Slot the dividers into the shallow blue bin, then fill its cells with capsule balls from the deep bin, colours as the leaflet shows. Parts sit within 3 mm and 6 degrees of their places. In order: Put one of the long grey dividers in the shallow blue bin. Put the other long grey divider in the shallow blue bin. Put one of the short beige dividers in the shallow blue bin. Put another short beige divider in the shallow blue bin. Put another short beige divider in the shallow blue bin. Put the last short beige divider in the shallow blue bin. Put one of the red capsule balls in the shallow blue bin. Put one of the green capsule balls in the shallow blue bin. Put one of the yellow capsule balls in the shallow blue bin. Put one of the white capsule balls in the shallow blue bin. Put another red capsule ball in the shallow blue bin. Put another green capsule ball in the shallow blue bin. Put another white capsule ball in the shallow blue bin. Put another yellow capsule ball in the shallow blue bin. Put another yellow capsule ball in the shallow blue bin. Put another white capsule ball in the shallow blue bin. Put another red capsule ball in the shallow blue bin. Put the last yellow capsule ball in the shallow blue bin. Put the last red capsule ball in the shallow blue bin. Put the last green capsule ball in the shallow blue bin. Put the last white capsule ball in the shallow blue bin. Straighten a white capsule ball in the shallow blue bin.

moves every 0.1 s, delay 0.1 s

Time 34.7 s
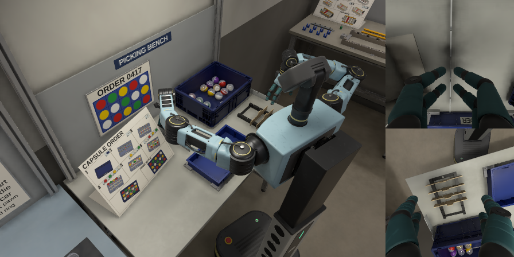C546 R612730529500600500417500444112t519434631i519566631m481566631r481434631e685693517 L468768509500600500566500575012t519514631i519486631m481486631r481514631e486697436

L502517500
L502522499
L501525499
L501524499
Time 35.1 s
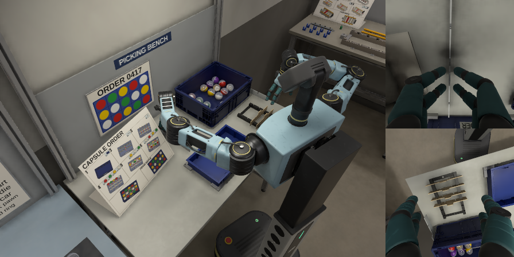C546 R612730529500600500417500444112t519434631i519566631m481566631r481434631e685693517 L469774510501600500565500576012t519514631i519486631m481486631r481514631e487699437

L500518498
hold
L501503498
hold
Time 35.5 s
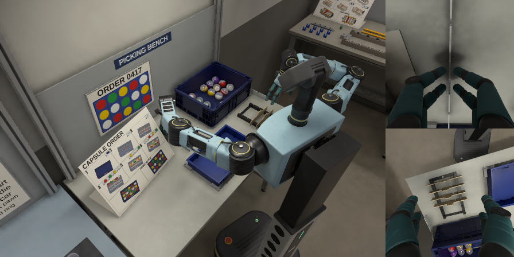C546 R612730529500600500417500444112t519434631i519566631m481566631r481434631e685693517 L469779509501600500565500576012t519514631i519486631m481486631r481514631e489703439

hold
hold
Lt500496500i500505500m500505500r500495500
hold
Lt500496500
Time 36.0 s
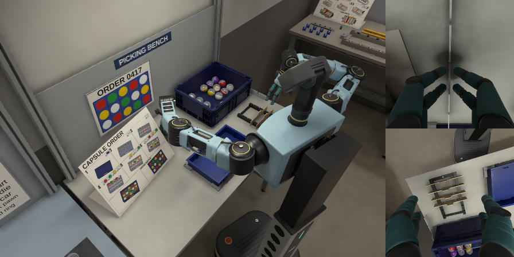C546 R612730529500600500417500444112t519434631i519566631m481566631r481434631e685693517 L469779509500600500565500576009t519513631i519487631m481487631r481513631e488703438

Lt500496500i500505500m500505500r500495500
Lt500496500i500505500m500505500r500495500
Lt500496500i500505500m500505500r500495500
L501487498t500499499i500503498m500503498r500497498
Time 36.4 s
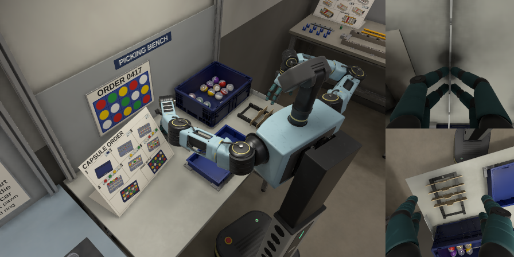C546 R612730529500600500417500444112t519434631i519566631m481566631r481434631e685693517 L469779509500600500565500576000t519509631i519492631m481492632r481508631e488703438

L502466497t500494497i500510495m500511495r500490495
L506453491501505500500t500490494i500517490m500517490r500483490e486471484
Re499501501 L513453482500513500500t500489494i500518490m500519490r500481490e482471474
L521461472500519500500m500518490e479475467
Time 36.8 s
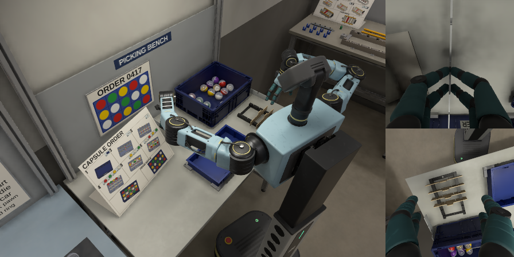C546 R612730529500600500417500444112t519434631i519566631m481566631r481434631e685693517 L470770508500600500567500574000t519507630i519493630m481493631r481507630e486698436

Re498502502 L525468467500523500500i500517491e482480464
L527470465499525499500
L528472464499526499500
L530474465499526499500
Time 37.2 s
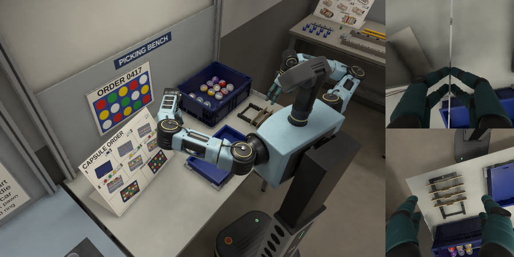C546 R612730528500600500417500444112t519434631i519566631m481566631r481434631e685693517 L478759499499600501583500555000t519507630i519494630m481493631r481507630e480690424

L532477466499526499500
L533482470499526500500
L533487474499526500500
L533492478499526499500
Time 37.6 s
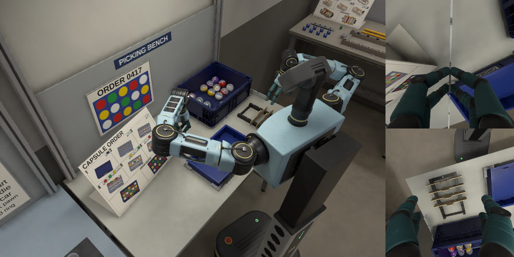C546 R612730528500600500417500444112t519434631i519566631m481566631r481434631e685693517 L488752489499600501596501529000t519507630i519494630m481493631r481507630e477687414

L534496480499526499500
L535499483499526499500
L536501485499525500500
L538504487499525500500
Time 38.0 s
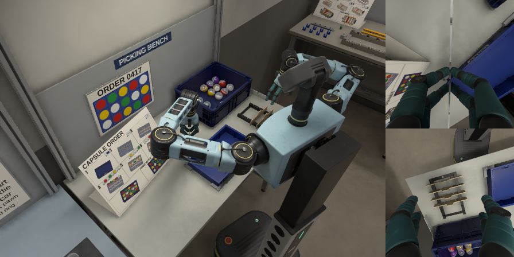C546 R612730529500600500417500444112t519434631i519566631m481566631r481434631e685693517 L498751483499600501600501501000t519507630i519494630m481493631r481507630e476686410

L540508490499525500500
L542512493499526499500
L544515496500526499500e505502521
L544517499500526499500
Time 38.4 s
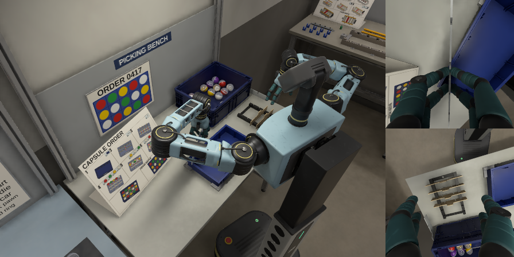C546 R612730529500600500417500444112t519434631i519566631m481566631r481434631e685693517 L511754480499600500596501473000t519507630i519494630m481493631r481507630e476687412

L545518500500525499500
L545519500500525499500
L545519501500525500500
L537516500500521500500
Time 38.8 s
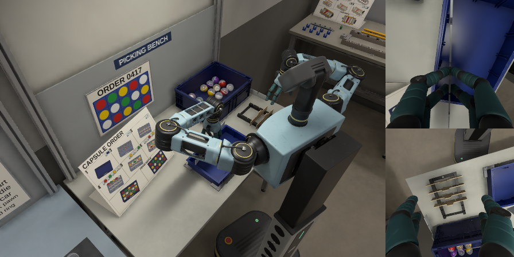C546 R612730529500600500417500444112t519434631i519566631m481566631r481434631e685693517 L526760480499600500585500447000t519507630i519494630m481493631r481507630e479688421

L524510500
hold
L503501499501502499500
hold
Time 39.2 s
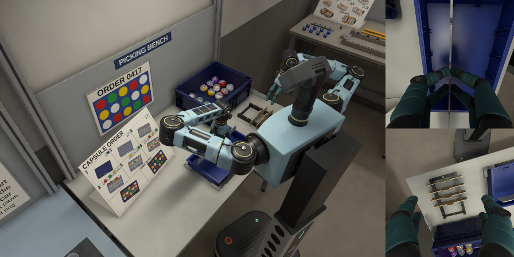C546 R612730529500600500417500444112t519434631i519566631m481566631r481434631e685693517 L533763481499600500576501435000t519507630i519494630m481493631r481507630e481690428

hold
L501510498500500500500
L501519498499500501500
L501525498
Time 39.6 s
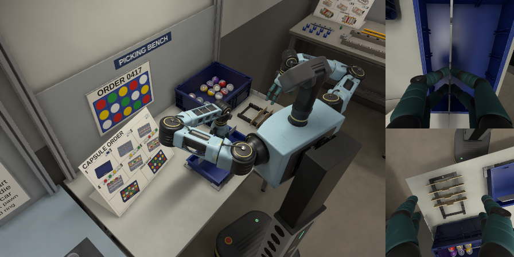C546 R612730529500600500417500444112t519434631i519566631m481566631r481434631e685693517 L533764481499600500576500435000t519507630i519494630m481493631r481507630e481690428

L500524498
L500522498t500491496m500518490
L500522498
L501522499500500501500
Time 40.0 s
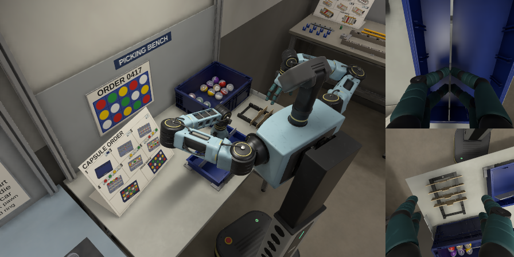C546 R612730528500600500417500444112t519434631i519566631m481566631r481434631e685693517 L533772480499600500576500435000t519507629i519494630m481494630r481507631e482694429

L501521500
L501521501t500489495m500517491
hold
hold
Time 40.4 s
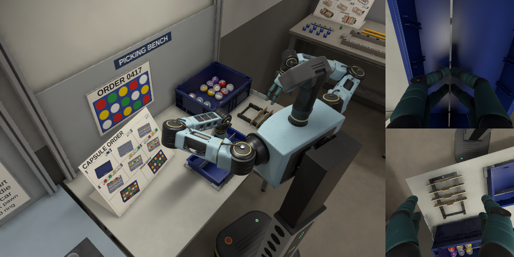C546 R612730529500600500417500444112t519434631i519566631m481566631r481434631e685693517 L534778481498600499576501435000t519508630i519494630m481494630r481507630e483697431

hold
hold
hold
R499505508500499500500t500512500i500488500m500488500r500512500 Lt500495498i500509496m500509496r500491496
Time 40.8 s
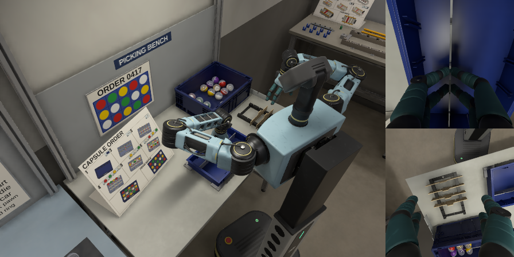C546 R612730529500600500417500444112t519434631i519566631m481566631r481434631e685693517 L534778481497600499576501435000t519507630i519494630m481494630r481507630e483697431

R499509516500498500500 L499498498t500501500i500499500m500501500r500500501
R499513523500497500500t500511500i500489500m500489500r500511500 L499480498t500502500i500498500m500498500r500502500e497486496
R499514526501497500500t500510499i500490499m500490499r500510499 L498460499501498499500t500504500i500496500m500496500r500504500e495479493
R499515526501497500500t500511500i500489500m500489500r500511500e497501503 L492453502501493500500t500511500i500488500m500489500r500511499e494476490
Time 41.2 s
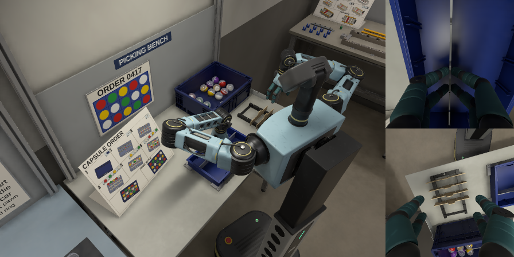C546 R612733534500600499418499442091t519447631i519554632m481554632r481446632e685694517 L533775480498600499576501435002t519510630i519491631m481492630r481509631e483697431

R500515526501497500500t500511500i500489500m500489500r500511500e494507504 L486458504500486500500t500523500i500476500m500476500r500524499
R500515526501497500500t500512500i500489500m500489500r500511500e493508505 L480468507500481500500t500532501i500467500m500467501r500533500
R499515526501497500500t500512500i500489500m500489500r500511500 L476474509500478499500t500537500i500462500m500461500r500538500
R499515527501497500500t500512500i500489500m500489500r500511500 L474478510500476500500t500535500i500463500m500462500r500538500
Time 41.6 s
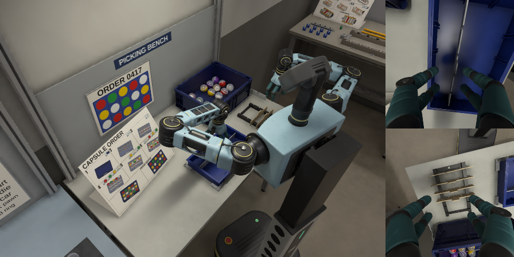C546 R612738543500600499420499440064t519461631i519541631m481541631r481459631e683695518 L529762482498600499584501447054t519537631i519466632m481467632r481534631e481690427

R499515527501497500500t500512500i500489500m500489500r500511500 L473479511500475500500i500473499m500473499
R499515526501497500500t500512500i500488500m500488500r500512500 L473479510500475500500r500515499
R499515526501497500500t500512500i500488500m500488500r500512500 L474479510501476500500
R499515526501497500500t500511500i500487500m500487500r500513500 L474480510501476500500
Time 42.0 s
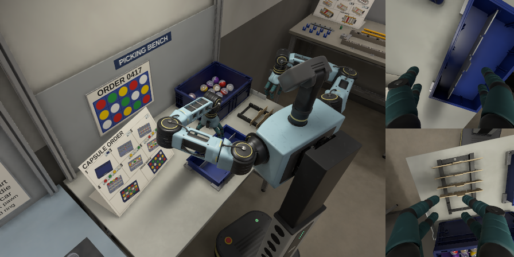C546 R611743552500600499422499437037t519476631i519529632m481529632r481471632e681697520 L521756486499600499596501472112t519566631i519435631m481435631r481565631e480688424

R499515526501497500500t500506500i500488500m500488500r500512500 L473480510501476500500
R500515527501497500500t500504500i500494500m500494500r500506500 L473480510500476500500e500490497
R500516526501497500500t500502499i500497499m500497499r500503499 L473479510500476500500
R500516526501497500500t500507498i500491497m500491497r500509497 L474479510500476500500
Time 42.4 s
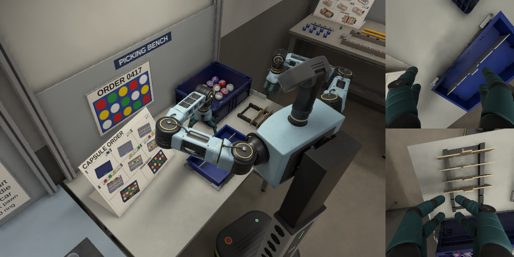C546 R611748561500600499425499434017t519484631i519517632m481517632r481483632e677699522 L512749490500600499600500498112t518566631i519434631m481434631r481566631e479686422

R499515526501497500500t500501500i500498500m500498500r500502500 L474479510501475500500
R499515527501497500500 L474480510501475501500
R499515527501497500500i500502501m500502501r500498501 L474480510500475501500
R499515526501497500500 L474480510500476500500
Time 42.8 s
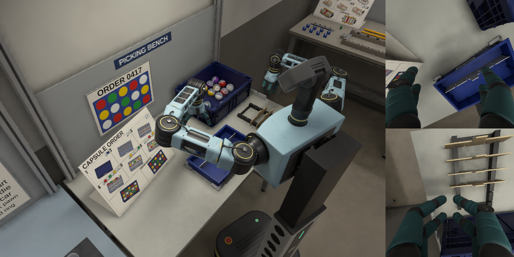C546 R611753570500600499427499432011t519486631i519514631m481514631r481486631e673701524 L503743493500600500597500526112t518566631i519434631m481434631r481566631e479683421

R499515526501496500500 L474479510500476500500
R499515526 L474479510501476500500
R499514526501497500500 L474479509501476501500
R499514527502497500500 L474480509501476501500
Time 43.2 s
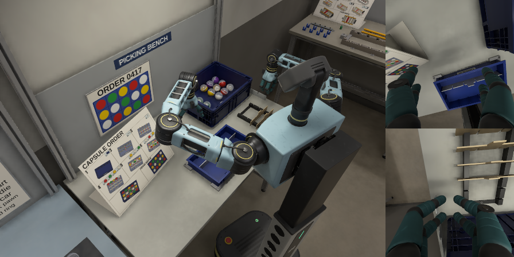C546 R610759578500600499430499429012t519486631i519515631m481515631r481486631e668703526 L495736497501600500586500551112t519566631i519434631m481434631r481566631e480681422

R500514527502497500500 L474480510500476501500
R499515527501497500500 L474480510500476500500
R499515527501497500500 L475481510500477500500
R499515527501497500500 L482486506501483500500
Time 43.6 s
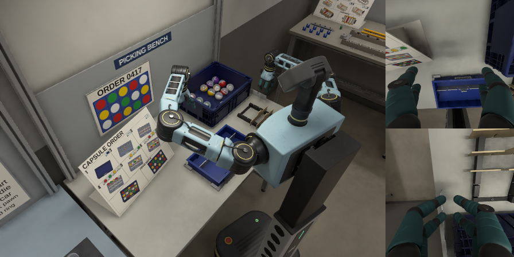C546 R610764588500600499432499427013t519486631i519515631m481515631r481485631e661705529 L487730501501600500569500572112t518566631i519434631m481434631r481566631e481679424

R499514525501497500500
R500509517
R500504509
R500500503502499500500
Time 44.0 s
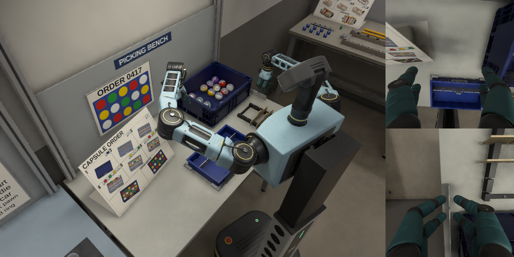C546 R610768595500600499434499425013t519486631i519515631m481515631r481485631e651706530 L483727502501600500561499580112t519566631i519434631m481434631r481566631e482678425

R500499500
hold
hold
R501505497
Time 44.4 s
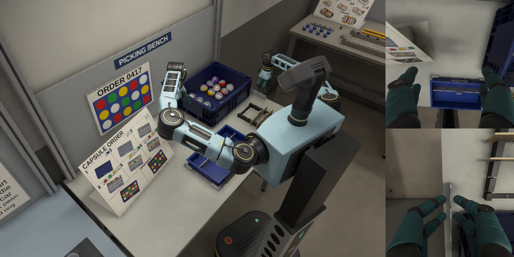C546 R610768596500600500435500424013t519486631i519515631m481515631r481485631e650706531 L483727502500600501561499579112t518566631i519434631m481434631r481566631e482678425

R501511496
R501519496
R501525497
R501529498
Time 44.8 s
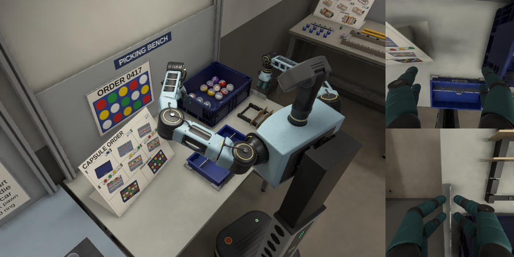C546 R610772595500600500435500424013t519486631i519515631m481515631r481485631e651708530 L483727502500600501561499579112t518566631i519434631m481434631r481566631e482678425

R501529498
R500521498
hold
hold
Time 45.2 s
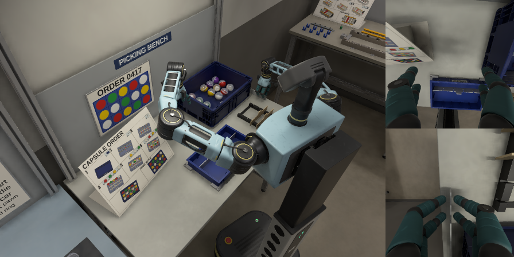C546 R610781595500600500435500424013t519486631i519515631m481515631r481485631e648711530 L483727502500600501561499579112t518566631i519434631m481434631r481566631e482678425

hold
hold
L500499499
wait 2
R500498497
hold
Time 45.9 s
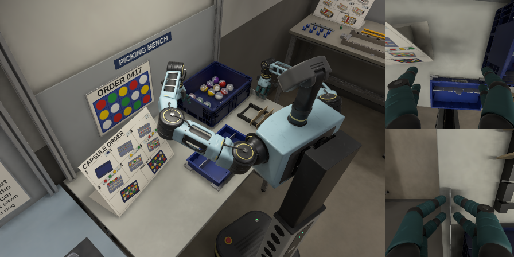C546 R610781595500600500435500424013t519486631i519515631m481515631r481485631e648711530 L483727502500600501561499579112t518566631i519434631m481434631r481566631e482678425

hold
R501499498
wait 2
Rt500505500i500495500m500495500r500505500
hold
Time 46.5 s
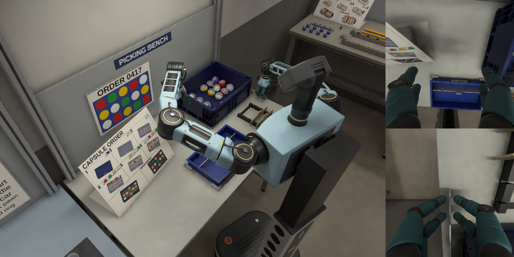C546 R610781595500600500435500424012t519486631i519514631m481514631r481486631e649711530 L483727502500600501561499579112t518566631i519434631m481434631r481566631e482678425

Rt500505500i500495500m500495500r500505500
Rt500505500i500495500m500495500r500505500
Rt500505500i500495500m500495500r500505500
Rt500501500i500495500m500495500r500505500
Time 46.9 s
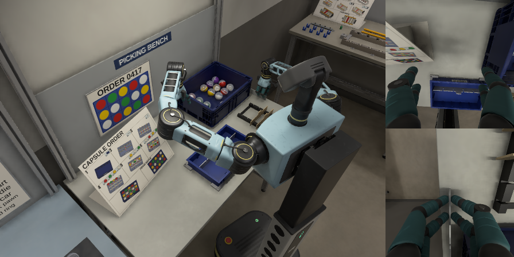C546 R610781595500600500435500424001t519492631i519509631m481509631r481491631e649711530 L483727502500600501561499579112t519566631i519434631m481434631r481566631e482678425

Rt500508496i500487494m500487494r500512494
Rt500516490i500476485m500476485r500523485
Rt500523486i500468477m500468477r500532477
Rt500521487r500531478
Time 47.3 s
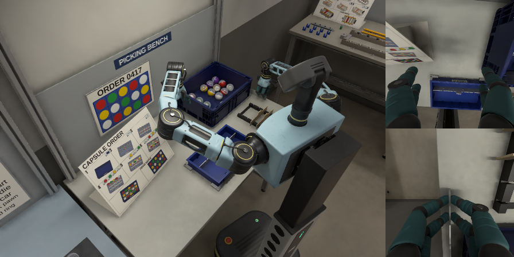C546 R610781595500600500435500424000t519494630i519507631m481507631r481493631e649711530 L483727502500600501561499579112t518566631i519434631m481434631r481566631e482678425

R500486498r500530479
R500465498
R500444498
R500431498
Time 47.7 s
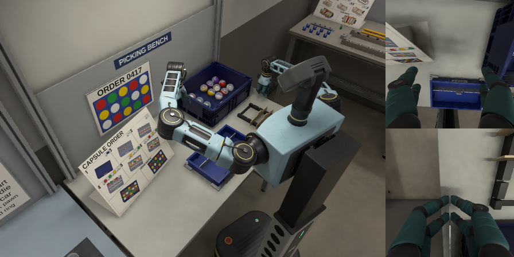C546 R610776595500600500435500424000t519494630i519507631m481506631r481494631e650710530 L483727502500600501561499579112t519566631i519434631m481434631r481566631e482678425

R500427498
R500425498
R498427495
R496429489
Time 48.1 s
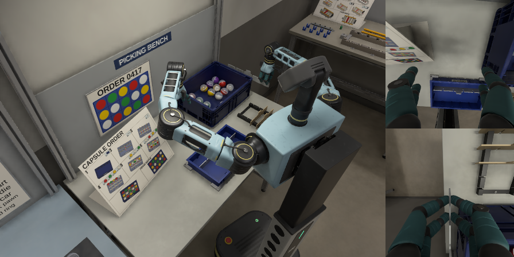C546 R610753595500600501435500424000t519494630i519507631m481506631r481494631e654702531 L483727502500600501561499579112t519566631i519434631m481434631r481566631e482678425

R492440479500495500500
R488456469500487500500
R483473459499480500500
R480486451499476500500
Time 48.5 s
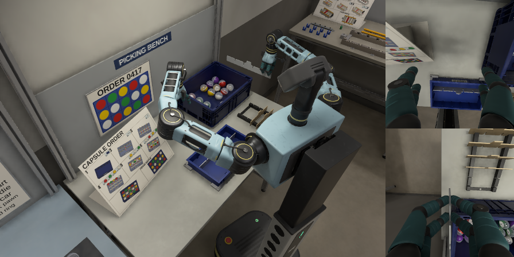C546 R607735589500600501440501420000t519494630i519507631m481506631r481494631e656696531 L483727502500600500561499579112t519566631i519434631m481434631r481566631e482678425

R477494445499475500500e515499496
R476498442499474501500e514500496
R475499441498474501500e509502497
R475500440498474501500
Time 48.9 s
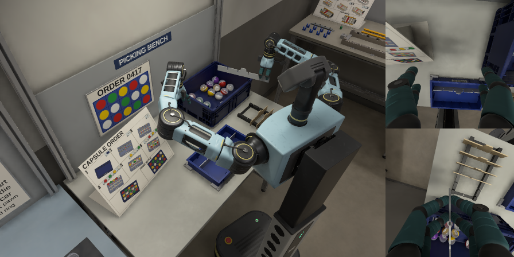C546 R600733572499600501464501407000t519494630i519507631m481506631r481494631e662696529 L483727502500600500561499579112t519566631i519434631m481434631r481566631e482678425

R475501441498475501500
R475502441499475501500
R475505441499474501500
R475509441499474501500
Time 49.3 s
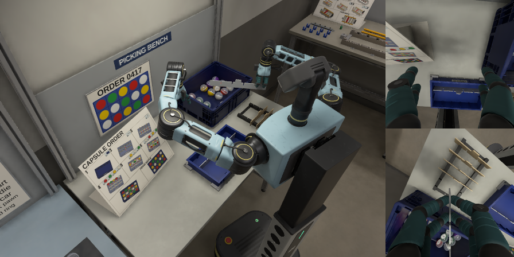C546 R592733554499600501491501400000t519494630i519507631m481506631r481494631e663697529 L483727502500600500561499579112t519566631i519434631m481434631r481566631e482678425

R475515441498474501500
R475522440498474501500
R475527440499474501500
R475531440499474501500
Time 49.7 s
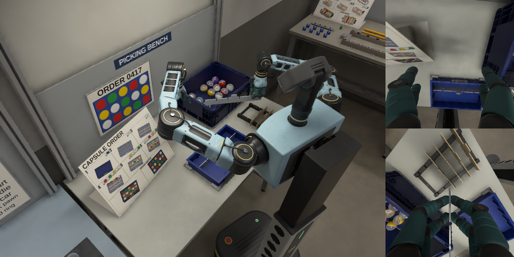C546 R584738536498600500520500402000t519494630i519507631m481506631r481494631e660699530 L483727502500600501561499579112t518566631i519434631m481434631r481566631e482678425

R475533441499474501500
R476533441499474501500
R476533441499475501500
R476533441499475501500
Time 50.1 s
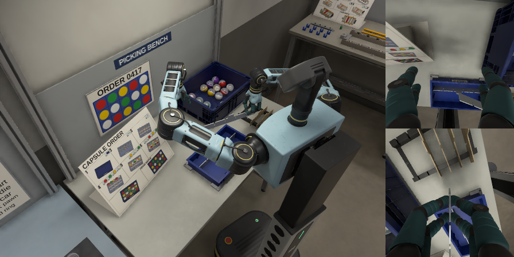C546 R576749517498600499547500412000t519494630i519507631m481506631r481494631e653705531 L483727502500600501561499579112t519566631i519434631m481434631r481566631e482678425

R476533441499475501500t500519489e461517498
R476533441499474501500
R480527451499479501500
R488517468499486501500
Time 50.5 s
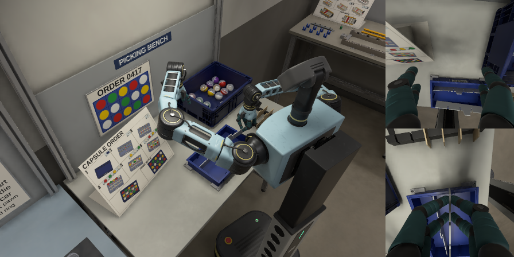C546 R568760498498600498569500428000t519494630i519507631m481506631r481494631e640711530 L483727502500600501561499579112t519566631i519434631m481434631r481566631e482678425

hold
hold
hold
hold
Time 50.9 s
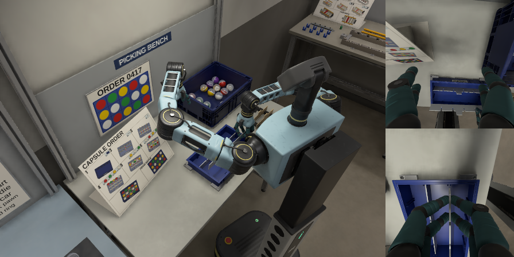C546 R565763493498600497575500434000t519494630i519507631m481506631r481494631e634713529 L483727502500600501561499579112t519566631i519434631m481434631r481566631e482678425

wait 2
R500500500
hold
R501500500
hold
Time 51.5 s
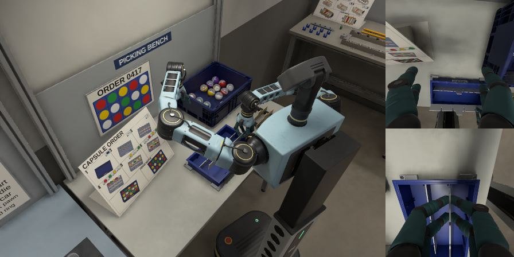C546 R565763493498600497575500434000t519494630i519507631m481506631r481494631e634713529 L483727502500600501561499579112t518566631i519434631m481434631r481566631e482678425

hold
L494499494500493500500
L488499490499486500500
L482500486499481500500
L480500485500479501500
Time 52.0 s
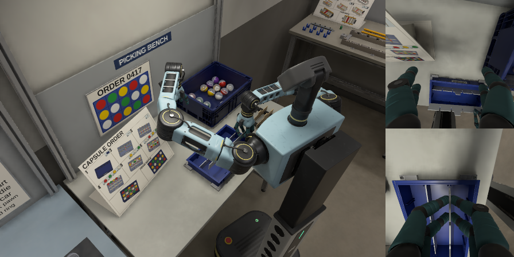C546 R565763493498600497575500434000t519494630i519507631m481506631r481494631e635713529 L480727501501600500554500584112t518566631i519434631m481434631r481566631e481678424

L479500485500479501500e496498489
L481499486500480501500
L487499489500485500500
hold
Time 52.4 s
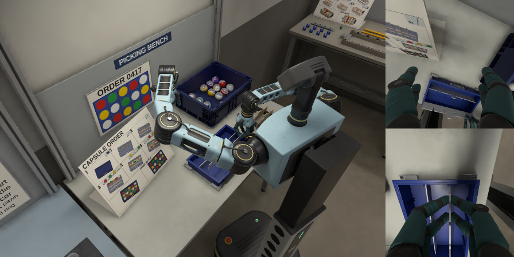C546 R565763493498600497575500434000t519494630i519507631m481506631r481494631e635713529 L474727496500600500533500594112t519566631i519434631m481434631r481566631e480678420

L498499497
hold
hold
hold
hold
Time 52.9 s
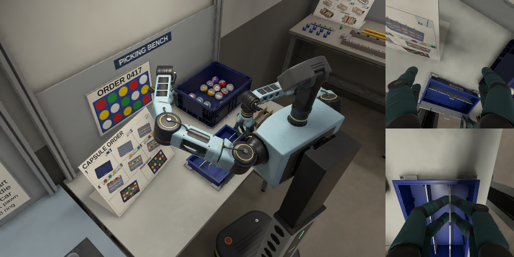C546 R565763493498600497575500434000t519494630i519507631m481506631r481494631e635713529 L472727495500600500528500596112t519566631i519434631m481434631r481566631e479677419

hold
hold
L502500499
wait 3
R501512500500500498500t500518490i500469477m500469477
R500524500501500497500
R500529500501500497500 L501499500
R500527500
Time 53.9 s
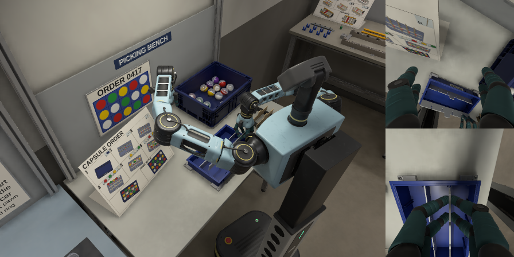C546 R565766493500600497575498434000t519494630i519506631m481506631r481494631e634714529 L473727495500600500528500596112t518566631i519434631m481434631r481566631e479677419

R501524500
R501523499 L502499499
R501522499
R501520499
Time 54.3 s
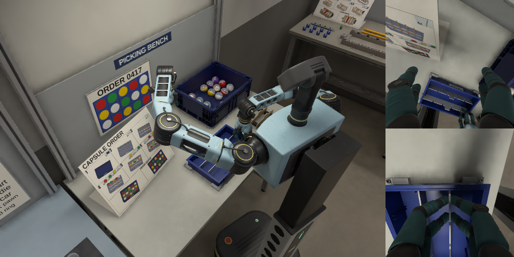C546 R565775493502600498575497434000t519494630i519506630m481506631r481494631e633717527 L472727495500600500528500596112t518566631i519434631m481434631r481566631e479677419

R501514500
R501508499
hold
hold
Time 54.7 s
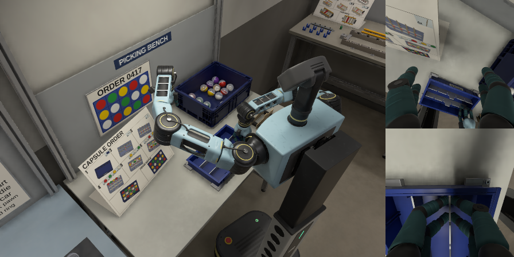C546 R565780493501600498575498434000t519494630i519506630m481506631r481494631e634720527 L472727495500600500528500596112t518566631i519434631m481434631r481566631e479677419

hold
Rt500510495i500483490m500483490r500517491
R501500500t500501500i500501500m500501500r500501500
Rt500498500i500502500m500502500r500498500
Rt500496500i500503500m500503500r500496500
